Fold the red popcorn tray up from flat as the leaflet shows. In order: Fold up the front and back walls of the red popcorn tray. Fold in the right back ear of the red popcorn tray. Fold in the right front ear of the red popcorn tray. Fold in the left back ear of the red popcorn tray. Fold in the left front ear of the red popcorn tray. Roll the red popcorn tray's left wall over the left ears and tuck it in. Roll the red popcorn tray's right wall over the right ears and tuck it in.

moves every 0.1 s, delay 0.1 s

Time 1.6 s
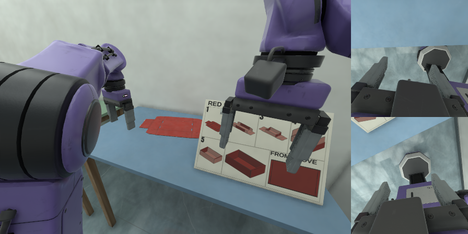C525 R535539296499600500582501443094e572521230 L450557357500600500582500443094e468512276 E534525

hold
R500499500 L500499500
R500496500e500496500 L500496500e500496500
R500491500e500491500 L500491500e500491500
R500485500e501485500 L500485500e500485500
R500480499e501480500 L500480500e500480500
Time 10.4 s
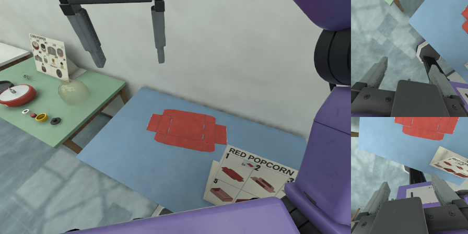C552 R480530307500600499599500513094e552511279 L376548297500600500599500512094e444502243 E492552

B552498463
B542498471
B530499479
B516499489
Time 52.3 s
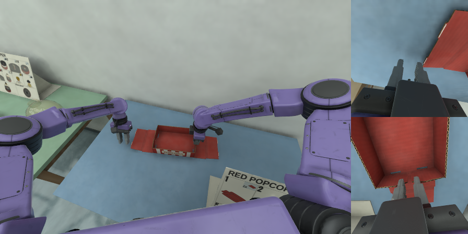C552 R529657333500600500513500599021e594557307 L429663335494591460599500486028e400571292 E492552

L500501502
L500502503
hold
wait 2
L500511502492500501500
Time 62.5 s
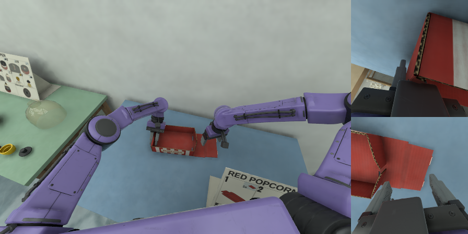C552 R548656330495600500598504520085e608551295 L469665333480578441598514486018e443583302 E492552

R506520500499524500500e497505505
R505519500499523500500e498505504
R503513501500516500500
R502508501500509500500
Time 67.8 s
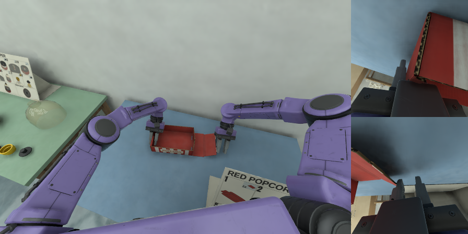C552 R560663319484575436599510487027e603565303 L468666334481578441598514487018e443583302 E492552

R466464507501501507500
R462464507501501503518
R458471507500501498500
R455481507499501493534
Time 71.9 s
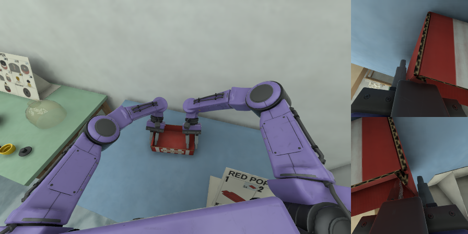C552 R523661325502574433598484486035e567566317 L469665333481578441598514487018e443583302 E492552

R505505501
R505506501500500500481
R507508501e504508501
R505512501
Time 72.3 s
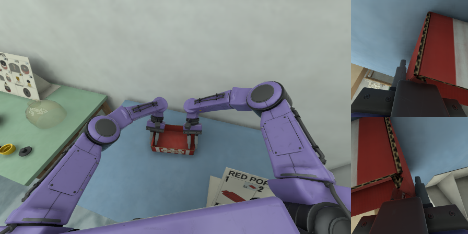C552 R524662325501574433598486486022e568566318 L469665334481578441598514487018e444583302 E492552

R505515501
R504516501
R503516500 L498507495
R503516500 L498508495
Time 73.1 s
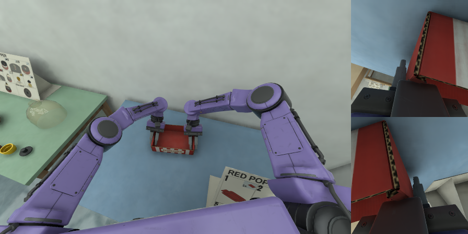C551 R525665326503578437598485487019e569568318 L469665334481578440598514487018e445584302 E492552

hold
R501509498494503500515 L498509495495501502515
hold
R502509498
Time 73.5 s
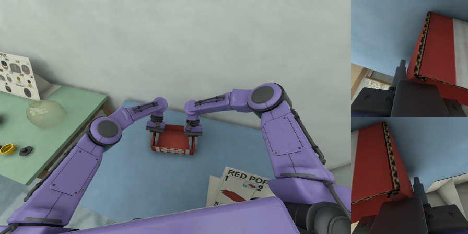C551 R525665326503578437598485487020e569567318 L469665334481578440598514487018e445584302 E492552

R502508498
R502496498493501500514 L498495494494500501514
R502474498 L498474494e489484504
R504453497496501502540 L496453495496500498540e472462503
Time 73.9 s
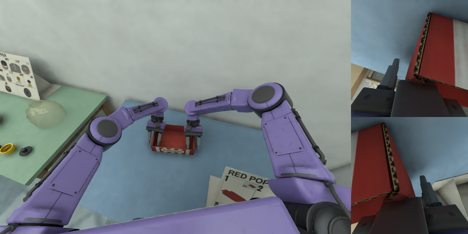C552 R525666326502578438598486486046e569567318 L469666334480579441598515487046e444583302 E492552

R506437495504501506540 L492438496502500493540
R510434487511501509517e552447474 L486435490509499488518
R514436478517501510500 L481437483514498486500
R513450478516501509500 L482449483513498487500
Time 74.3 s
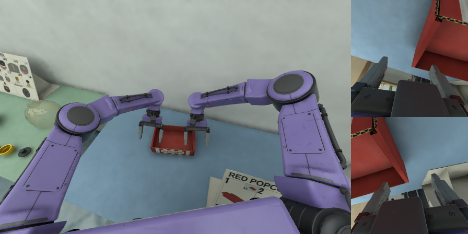C552 R527648323498580440598490484094e578553312 L466649331485580442599509487094e431568301 E492552

R508470485510501506500 L489468488508499492500
R503488493
hold
hold
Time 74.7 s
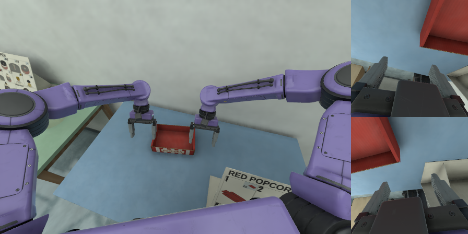C552 R530635318491587452598501482094e593543303 L462635327495588452599499489094e414553296 E492552

L500501500500500500500
hold
hold
hold
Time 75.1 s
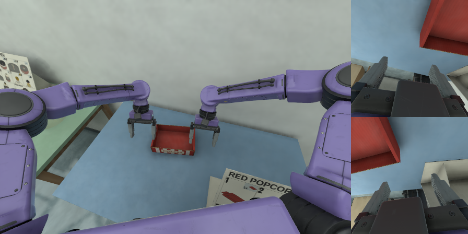C552 R530635317491587452598501482094e593542302 L462635327495587452599499489094e414553295 E492552

L500500501
R501501500
R501500499 L500499500
hold
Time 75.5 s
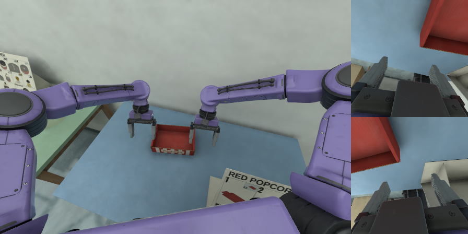C552 R530635317491587452598500482094e593542302 L462635327495587452599499489094e414553295 E492552

hold
hold
hold
hold
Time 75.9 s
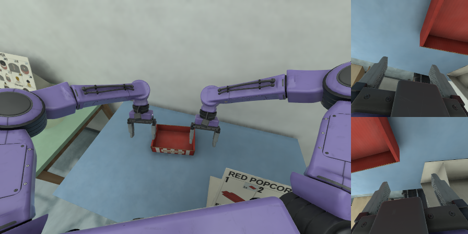C552 R531635317491587452598501482094e593542302 L462635327495588452599499489094e414553295 E492552

hold
hold
hold
hold
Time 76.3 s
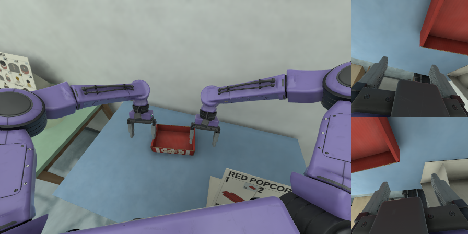C552 R531635317491587452598501482094e593542302 L462635327495588452599499489094e414553295 E492552

hold
hold
hold
hold
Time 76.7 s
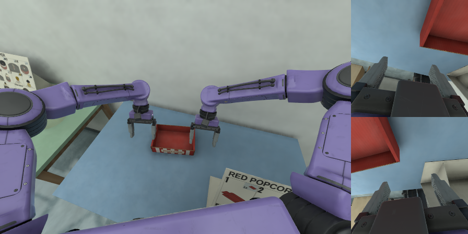C552 R531635317491587452598501482094e593542302 L462635327495588452599499489094e414553295 E492552

done
